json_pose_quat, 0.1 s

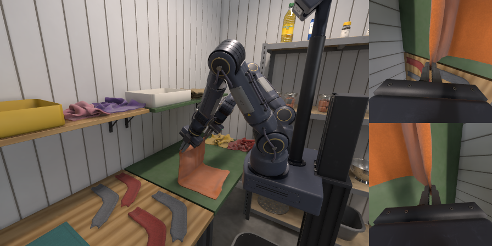R 458 -36 210, 53 0 -85, 85 1 53, 5. L 458 217 210, 53 0 -85, -85 0 -53, 5. Base. Camera -39 904 585, 56 -79 -27, -82 -58 1
{"right": {"position": [0.458, -0.036, 0.210], "rotation": [0.196, 0.677, 0.683, 0.195], "gripper": 0.005}, "left": {"position": [0.458, 0.217, 0.210], "rotation": [0.197, -0.681, 0.678, -0.195], "gripper": 0.005}, "base": [0.000, 0.000, 0.000]}

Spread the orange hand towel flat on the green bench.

{"right": {"position": [0.432, -0.037, 0.240], "rotation": [0.181, 0.684, 0.683, 0.182], "gripper": 0.007}, "left": {"position": [0.432, 0.218, 0.240], "rotation": [0.184, -0.684, 0.681, -0.184], "gripper": 0.007}}
